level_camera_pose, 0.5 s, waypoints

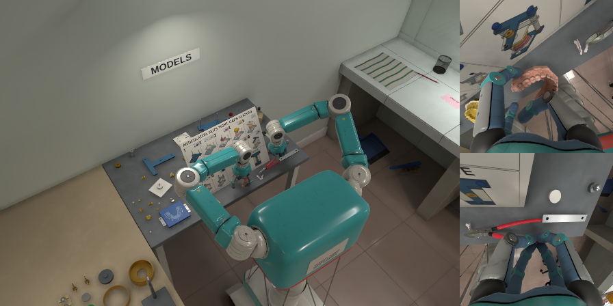R 259 1396 1162, 18 97 13, 98 -17 -12, 5, tips 0 -9 121, 10 0 122, 0 9 123, -8 0 122. L 79 1411 1026, 4 100 3, 71 -5 71, 19, tips 0 -23 85, 38 0 125, 0 -56 123, -38 0 124. Base. Camera 1474, 1 77 64, 100 -2 0
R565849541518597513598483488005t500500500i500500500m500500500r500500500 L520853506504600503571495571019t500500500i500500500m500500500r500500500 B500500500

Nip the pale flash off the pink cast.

R565849541518597513598483488000t500526477i462500460m500462460r538500459 L513854501498600505502495600019t500500499i491500499r509500498
